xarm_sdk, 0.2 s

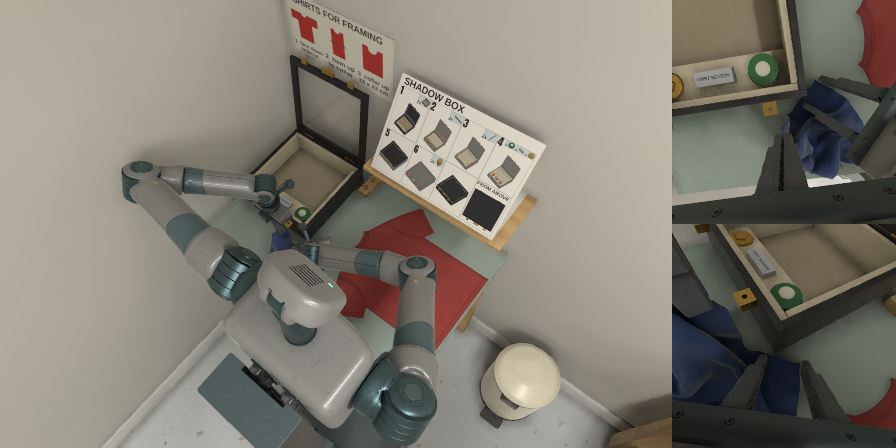R 400 375 30, 36 45 -82, 79 -61 1, 54. L 343 456 127, 0 0 -100, 0 -100 0, 2. Base. Camera -76 -301 1565, 33 37 -87, 63 -77 -9
right.set_servo_cartesian([399.9, 374.6, 29.8, 179.5, -35.1, 52.5])
right.set_gripper_position(359)
left.set_servo_cartesian([342.7, 456.1, 126.9, -179.9, -0.1, -0.1])
left.set_gripper_position(16)
base.move(0.0, 0.0, 0.0)

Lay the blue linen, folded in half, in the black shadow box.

right.set_servo_cartesian([398.0, 373.5, 23.7, 179.5, -35.1, 53.2])
left.set_servo_cartesian([342.7, 456.1, 126.8, -179.8, -0.1, -0.1])
left.set_gripper_position(12)
base.move(0.2, 0.0, 0.0)
